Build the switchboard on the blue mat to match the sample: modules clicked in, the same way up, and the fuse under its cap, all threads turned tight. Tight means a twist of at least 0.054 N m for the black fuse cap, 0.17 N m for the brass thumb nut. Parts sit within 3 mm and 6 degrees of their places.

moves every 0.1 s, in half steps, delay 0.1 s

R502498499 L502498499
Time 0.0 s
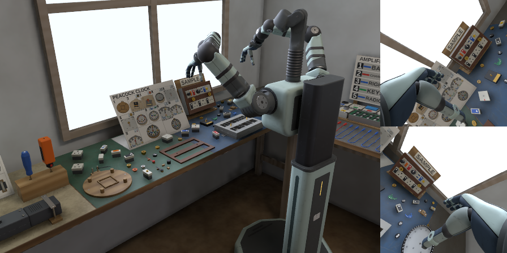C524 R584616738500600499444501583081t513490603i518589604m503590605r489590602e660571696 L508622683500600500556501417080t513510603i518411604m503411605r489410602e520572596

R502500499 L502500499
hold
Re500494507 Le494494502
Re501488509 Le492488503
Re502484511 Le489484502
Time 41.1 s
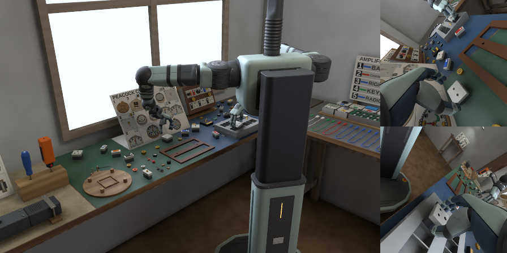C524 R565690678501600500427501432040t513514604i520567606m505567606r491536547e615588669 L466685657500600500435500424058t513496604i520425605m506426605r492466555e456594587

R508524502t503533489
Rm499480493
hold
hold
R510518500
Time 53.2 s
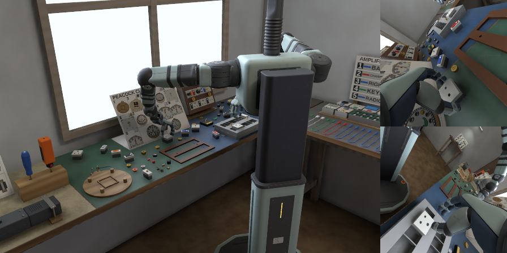C524 R565676678500600501427501432025t512520605i520558606m506558606r492534556e618575668 L467695658500600500435500424053t513494604i520428605m506428605r492466555e457597592

Lt500495500i500506500m500505500
Lt500495500i500505500m500505500
Lt499500500i499500500m500501500
Lt500487499i499506500m500506499r500500499
Lt502474494i499512498m499512496r500500497
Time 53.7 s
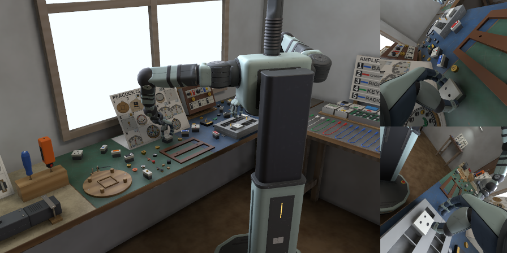C524 R565676678500600501427501432025t512520605i520558606m506558606r492534556e618575668 L467695658500600500435500424042t512489605i520434605m506434605r492466555e457597592

L502496499t503465489i499518496m499517494
L502484499m499516495
L502466499t503465489i498520496m499518495r500500498
L502438499t503466489i498519496r500500498
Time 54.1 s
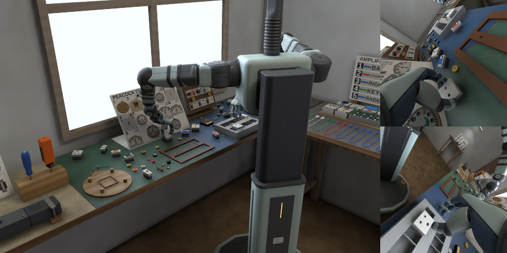C524 R565676679500600501427501432025t512520605i520558606m506558606r492534556e618575668 L467690659500600500436500424039t512487605i520435605m505435605r492466552e457596590

L502420499t503470491i498517497m500516496r500500498
L503424498t502475494i499513498m500513497r500500498
L503444498t502481496i500511499m500510498r500500498
L502470499t501485497i500509499m500508498r500499498
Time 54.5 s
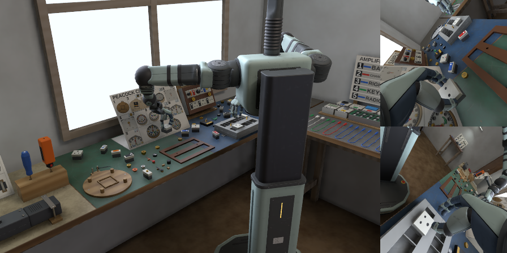C524 R565675678500600501427501432025t512520605i520558606m506558606r492534556e618575668 L467677658500600500436500424040t513487605i520435606m505434606r492466549e456593582

Lt501488498i500507499m500507498r500499498
Lt501489499m500506499
Lt501484497i499509498m500508498r500499499
R505498497 L506496498t502475495i499512498m500511497
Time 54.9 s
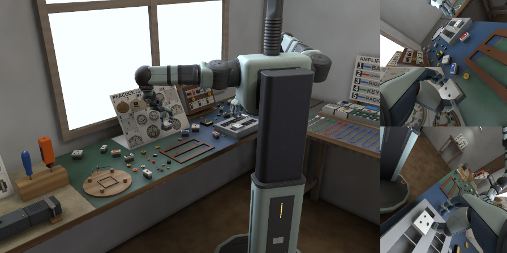C524 R565676679500600501427501432025t512520605i520558606m506558606r492534556e618575668 L467676659500600500435500424040t513488605i520436605m505435605r492465547e456592582

R519498492 L516482501t503469492i498515497m499514496
R539498486 L527466508t503467490i498516496m499515495r500499500
R569500477500502500500 L550440516t503469491
R597500467500504500500 L571422522498502501500i499516497m500514496
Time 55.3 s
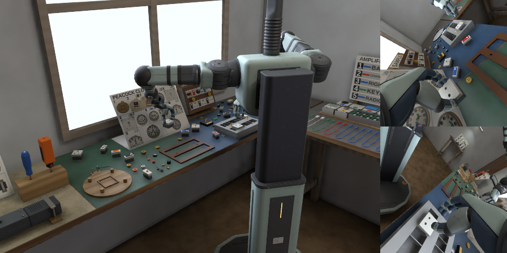C524 R575676675501600501426501433025t512520605i520558606m506558606r492534556e622571668 L474667661500600500435500424039t513487605i519435605m505435605r492464547e456592581

R614498460 L591426530t502471492i499515497
R620498459500504500500 L606446534500502500500t502474494i499513498m500512497
R620500459500504500500 L617472539499504498500t501478495i499511498m499510497e508482568
R620500459500504500500 L623488541t501482496i499510498m499509498
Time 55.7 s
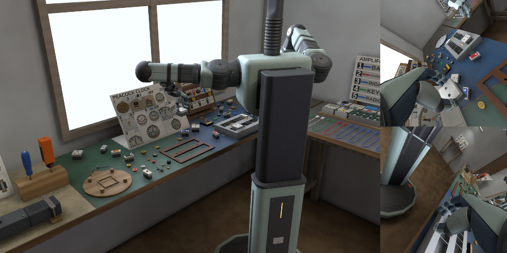C524 R597675667500600501424501435025t512520605i520558606m506558606r492534556e635564666 L494658668500600499434499425039t513487605i520435605m505435605r492464547e457587590

R615500459 L629498542499504498500t501484497i499509498m500508498
R606500463498502501500 L630498541t501485498i500508499m500507499
R580500472497502499500 L630500541502504499500t501480496i499510498m500509497
R552500481499502498500e532496493 L629498542t502474494i499513498m500512497e553494609
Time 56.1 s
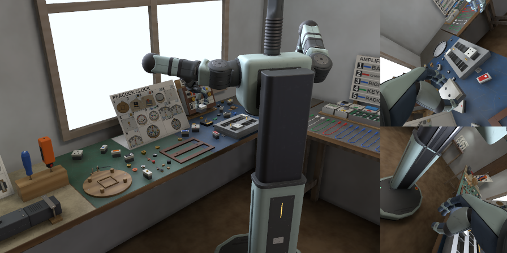C524 R619676660499600500423500436025t512520605i520558606m506558606r492534556e646561664 L521658678500600499432499427040t513488605i520435605m505435605r492464547e463583611

R525498490 L627498543500502500500t502472493i499514497m499513496e564500607
L626500542500504500500t502470492i499515497m499514496e576498603
L626500542e586496596
L627498543502502499500e595498588
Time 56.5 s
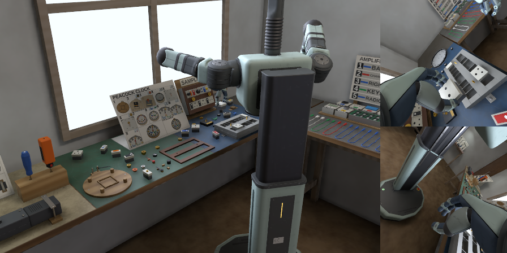C524 R622675659500600500423500436025t512520605i520558606m506558606r492534556e649560663 L548658687500600499430499428039t512487604i520436605m505435605r492464547e479582633

L628500541502504499500t502472493m500513497e603502579
L625506540t502474494i499513498m500512497e605512568
L613526536500502500500t502476495i499512498m500511497e605526557
L599552531500502500500t502478495i499511498m500510497e598542544
